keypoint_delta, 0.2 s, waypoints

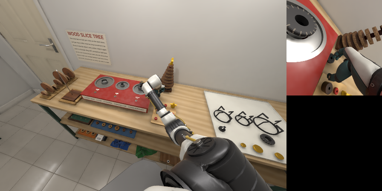R 143 567 582, 20 97 -12, 30 6 95, 58, tips 15 10 124, 23 82 125, 6 84 126, -10 40 66, -21 39 60. Base. Head -36 41. Camera 611, 2 70 71, 100 -4 0

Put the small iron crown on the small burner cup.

R516498509477507511472503522t500500501i500501500m500499499r500500499l501500499 B500500500
